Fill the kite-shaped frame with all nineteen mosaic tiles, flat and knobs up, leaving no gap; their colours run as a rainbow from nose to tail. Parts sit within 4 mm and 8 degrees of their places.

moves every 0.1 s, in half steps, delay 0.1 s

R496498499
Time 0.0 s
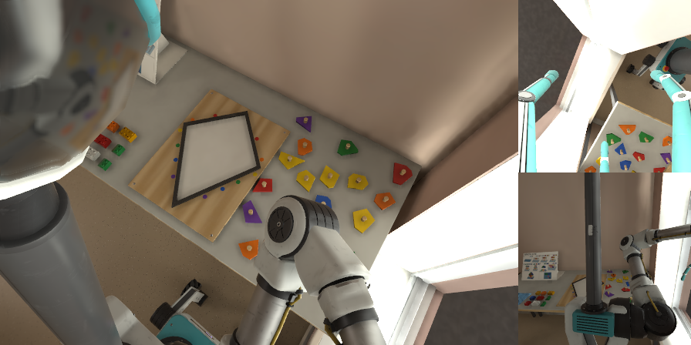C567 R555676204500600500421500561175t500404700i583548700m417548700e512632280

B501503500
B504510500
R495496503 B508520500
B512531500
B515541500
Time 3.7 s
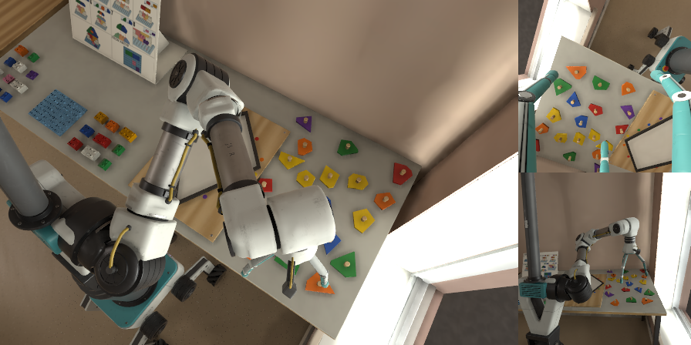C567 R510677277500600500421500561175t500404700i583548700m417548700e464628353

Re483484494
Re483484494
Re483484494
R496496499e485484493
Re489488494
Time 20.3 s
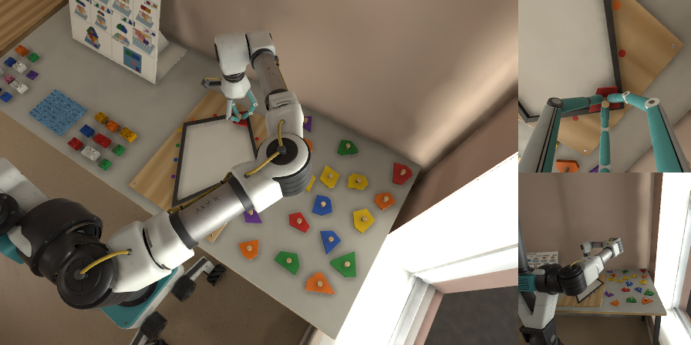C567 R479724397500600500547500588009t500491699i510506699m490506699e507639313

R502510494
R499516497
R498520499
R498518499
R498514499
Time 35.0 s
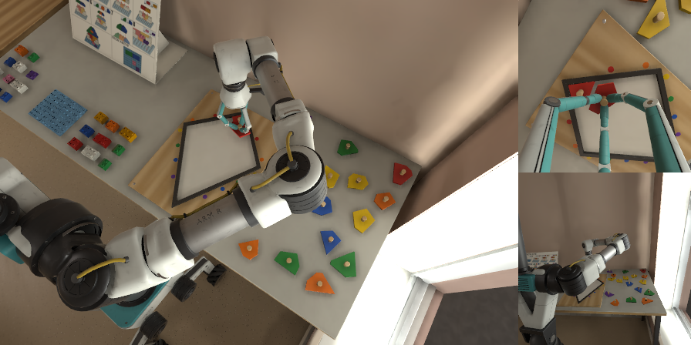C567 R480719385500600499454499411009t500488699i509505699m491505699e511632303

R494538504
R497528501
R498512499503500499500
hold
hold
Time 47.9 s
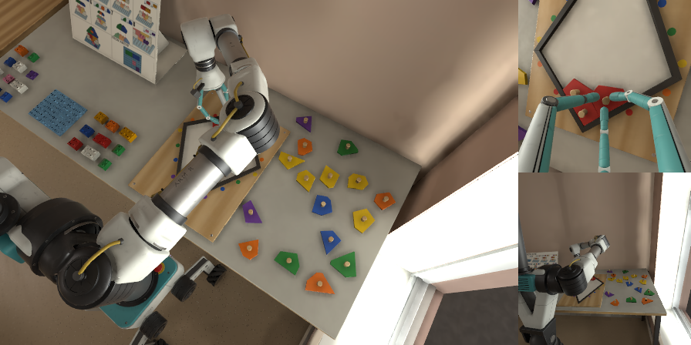C567 R466723395513596475440528575021t500483699i514508699m485508700e491633333

R504464457495472503500
R510472434492456504500
R518480403489434507500
R522486379487418508500
R525492363485408512500
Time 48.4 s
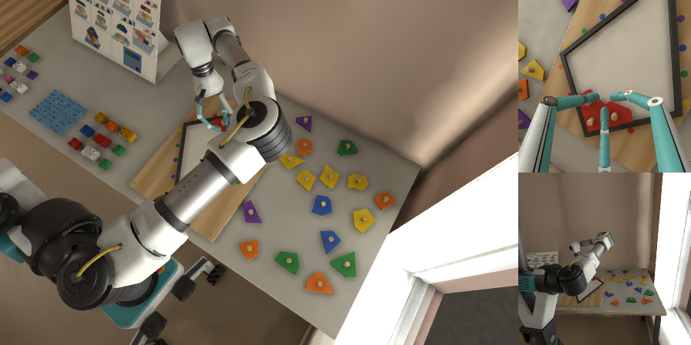C567 R469717380519595476416529547021t500483699i514508699m485509700e499627322

R527496357487404515500
R529496358488404517500e568494373
R527496357487404519500e563494361
R527496357489404521500
R529498356488404523500
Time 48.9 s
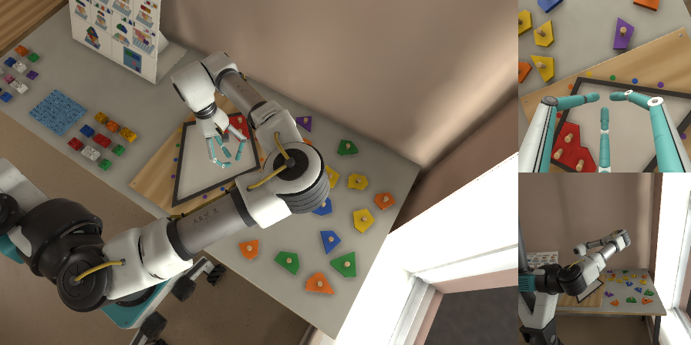C567 R476717349522596483404518477021t500483699i514508699m485509700e513625294

R531498356489406526500
R531496356490406528500
R531496358492406531500
R531498358493406534500
R532500359492406535500
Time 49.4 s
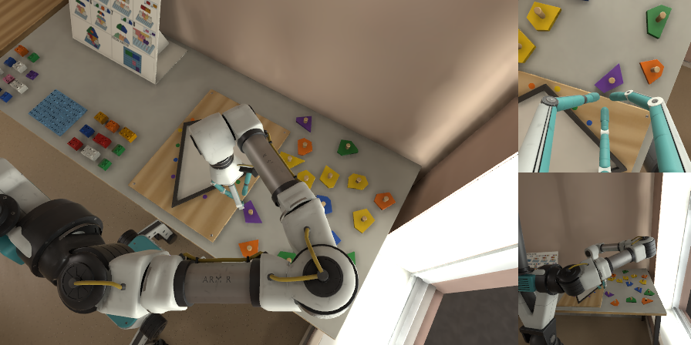C567 R482717319510599490440498420021t500483699i514508699m485509700e519634250

R533502363494410536500
R528512379496420532500
R522520402497434528500
R515528431497454520500
R510528459497472514500
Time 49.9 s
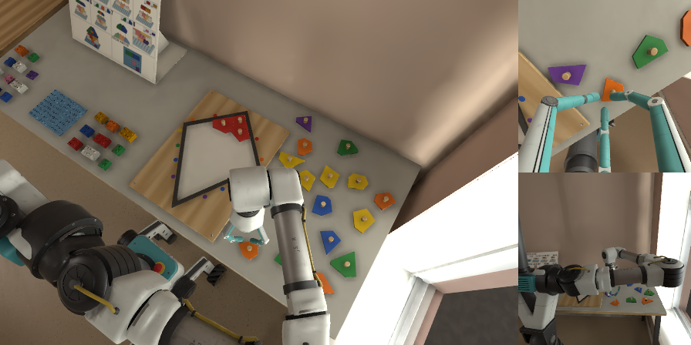C567 R487720295493599489493488401021t500483699i514508699m485509700e508647216

R503520478498486506500
R499510491499494502500
hold
hold
hold
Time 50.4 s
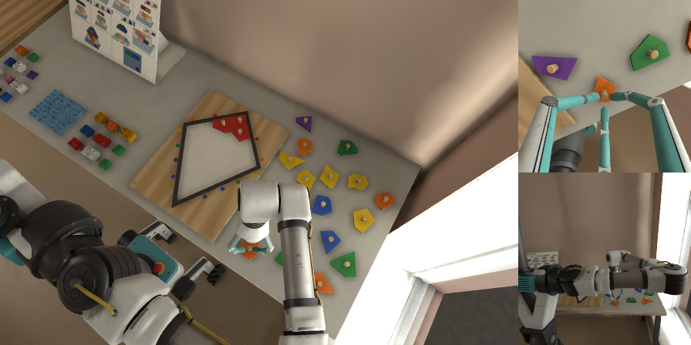C567 R488723292490599488500487401021t500483699i514508699m485509700e506648213

R497506501
R500516500
R500526500
R498530499t500503500i498499500m503498500
R498522499t500505500i496498500m504497500
Rt500505500m504497500
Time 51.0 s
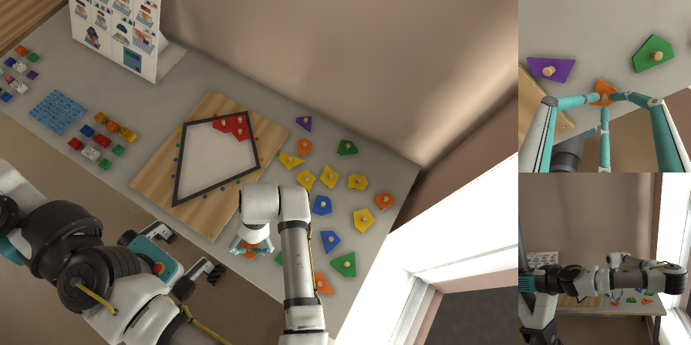C567 R488728292490599487500487401018t500485699i514508699m486508700e506648213

Rt500505500i496498500m505497500
Rt500505500i496497500m505498500
Rt500501500i500499500m501499500
Rt500504498i494497498m506496497
Rt500507497i491495496m510494495
R497496501
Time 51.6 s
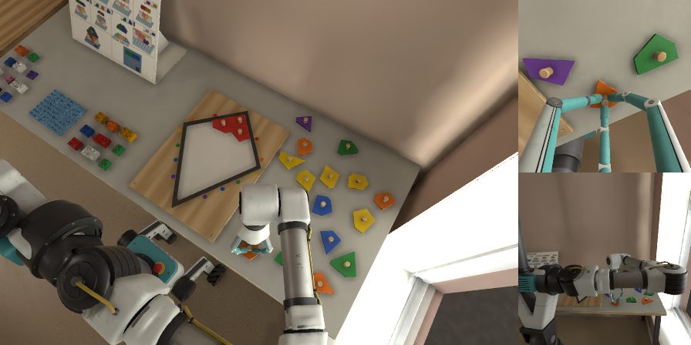C567 R488729292490599488500487401010t500489699i510506700m490506700e506649213

R496482501
R497466501
R497450508500504500500m508495497
R496442520500510500500
R496442543500522500500
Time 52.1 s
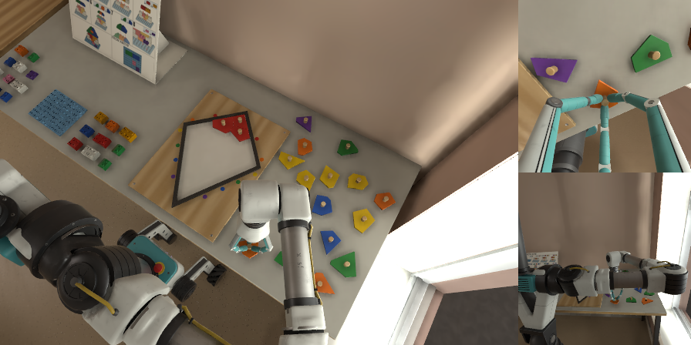C567 R488722293490599488497488401009t500490699i510506699m490506699e506648214

R494448568500536500500e533468558
R493460597500554500500t500505498i493496497m507496497
R491474621500568500500t500504499i494497498m506496498
R490486636500578500500
R490494642500580500500t500505498m507496497e535462615
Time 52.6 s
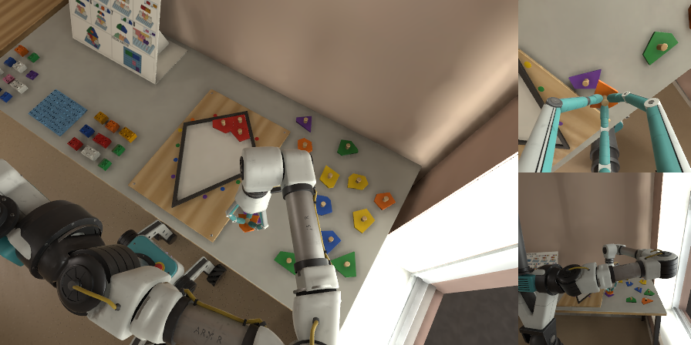C567 R487714314486599492459487410010t500489699i510506699m489506700e515639233

R490496642500580500500t500506498i493496497m508496497
R491496640502580501500i492496497m509495497
R491496640503582499500i493496497m508495497
R489498640503582499500i492496497
R489500640501582498500t500506498m509495497e500478612
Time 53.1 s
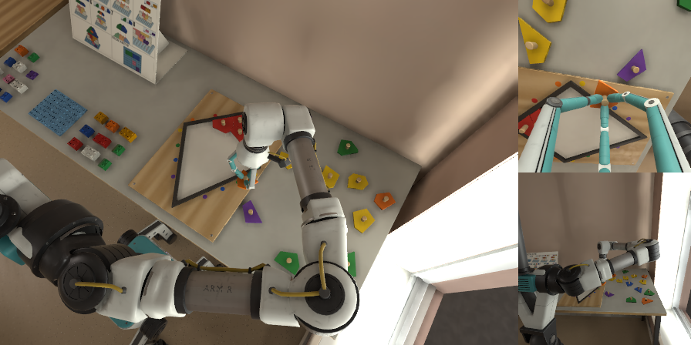C567 R486714345484599501415487449009t500490699i510506699m490506699e519633259

R488502637502578501500e495482610
R488508623503570499500i492495497e491484596
R490516600503558499500
R494524570503542499500
R494532542502526501500t500505498i493496497m508495497
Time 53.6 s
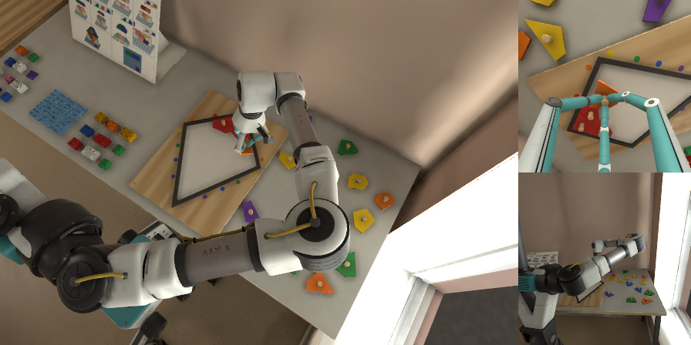C567 R484717370487599508401487494009t500490699i510506699m490506700e518630280

R497536520t500504499i494497498m506496498
R497536508
R497526501
R496512499501500498500
hold
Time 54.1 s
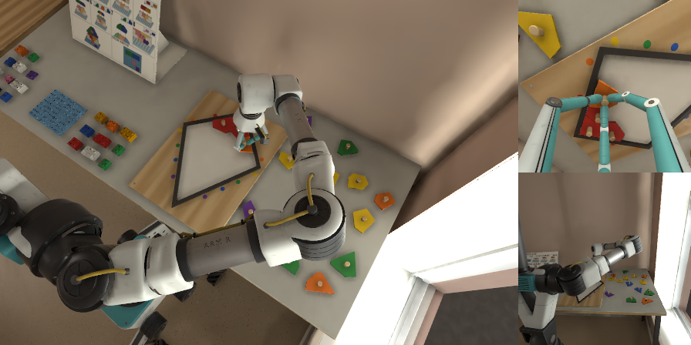C567 R484724373487599509401487499010t500489699i510506699m489506700e518633283

hold
hold
R498500499503498497500
R498502499506496496500
R498508499
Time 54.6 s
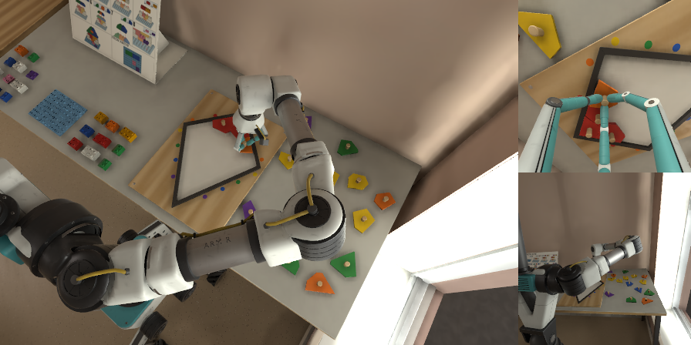C567 R484724373488599510401488498010t500489699i510506699m489506700e518633282

R498510499
R498512499
R500510500
R500506500
hold
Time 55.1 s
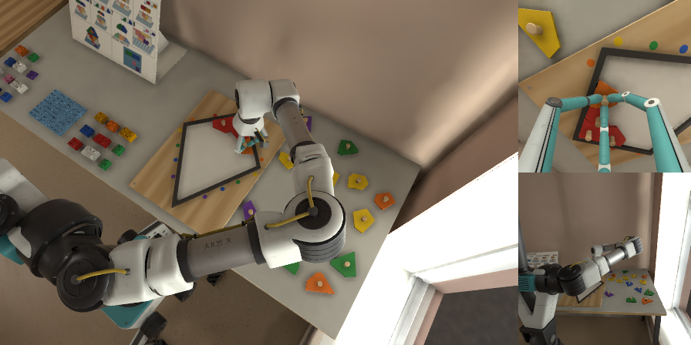C567 R484727373489599511401489497010t500489699i510506699m489506700e518634282

hold
Rt500503499i496498498m505498498
Rt500501500i499499500m502499500
Rt500499500i501500500m499500500
Rt500498500i501500500m499500500
Rt500498500i501501500m498501500
Rt500497500i502501500m498501500
Rt500496500i503502500m497502500
hold
Rt500498500i502501500
Rt500499500
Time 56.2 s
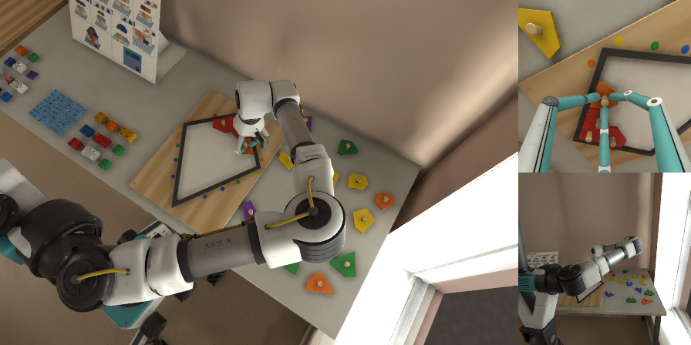C567 R484727373489599511401489497021t500483699i514509699m485508700e518634282

R498494499
R498482499
R498466499502498501500
R502456501502494501500
R509456499500488500500
R525462500501472498500
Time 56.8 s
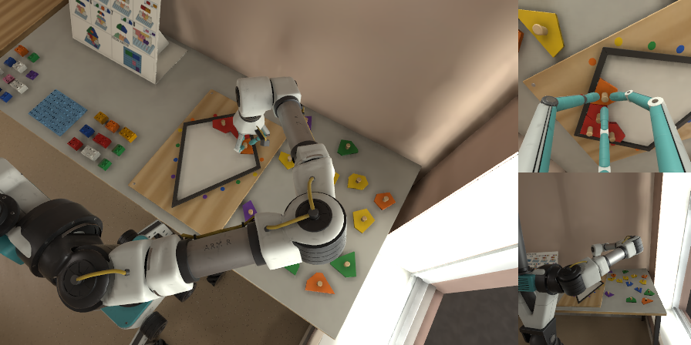C567 R485722373488599512401489495021t500483699i515509699m485508700e518632281

R542470501503454497500
R563478502504432495500e503508491
R581486504504414493500e503512499
R595492505506398489500e502516507
R602496505506390487500e501514511
